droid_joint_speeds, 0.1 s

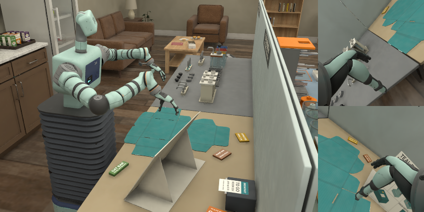R joints 71 50 -50 103 74 -102 106, 588 -145 193, 7 10 -99, 98 -20 5, 81, tips 13 -10 103, 18 89 104, 3 90 105. L joints -15 71 26 131 85 -82 52, 378 414 154, 0 0 -100, -100 0 0, 81, tips 13 10 103, 18 -89 104, 3 -89 105. Torso joints 228. Base. Camera 909 -1549 878, -23 88 -41, 97 25 -1

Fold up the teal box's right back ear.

[-0.25, 0.05, 0.24, -0.09, 0.86, -0.76, 0.69, 0.00, 0.000, 0.000, 0.000, 0.000, 0.000, 0.000, 0.000, 0.000, 0.000, 0.01, -0.01, -0.03, 0.00, -0.02, 0.01, 0.00, 0.00, 0.000, 0.000, 0.000, 0.000, 0.000, 0.000, 0.000, 0.000, 0.000, 0.006, 0.000, 0.000, 0.00]
